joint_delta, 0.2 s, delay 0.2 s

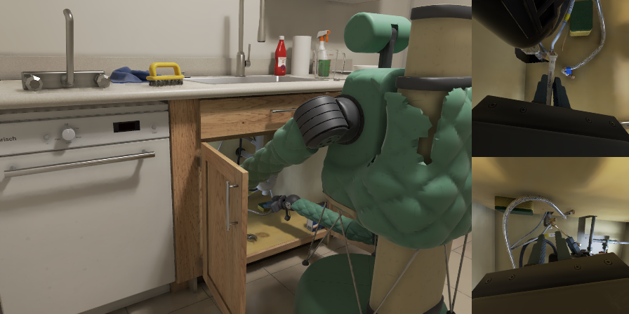R joints 1 1 -11 93 -5 -26 -11, 803 -124 93, 92 13 -38, -25 93 -27, 20. L joints 50 5 -40 41 64 -65 88, 999 0 121, 13 -54 -83, -95 17 -26, 12. Torso joints 282. Base. Camera -659 986 906, 82 -50 -28, -52 -85 1

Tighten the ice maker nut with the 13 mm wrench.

L497508504511505489498488 B500500500
